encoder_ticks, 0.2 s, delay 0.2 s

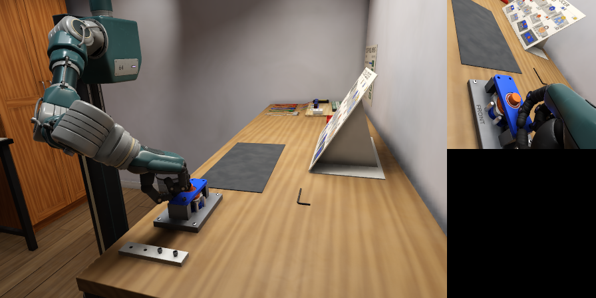R joints 26 39 17 61 71 -90 -75, 541 -444 54, 11 14 -98, 64 74 18, 0, tips 15 37 106, 22 53 108, 7 44 70, -10 41 62, -21 40 56. Torso joints 712. Base. Camera 832 -896 318, -35 89 -30, 94 35 -6
2349,2495,2242,2743,2859,1021,1191,0,15,37,106,22,53,108,7,44,70,-10,41,62,-21,40,56,712,0,0,2048

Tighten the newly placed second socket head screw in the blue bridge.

2347,2495,2243,2745,2860,1021,1191,0,19,38,104,20,52,107,7,44,70,-10,41,62,-21,40,56,712,0,0,2048
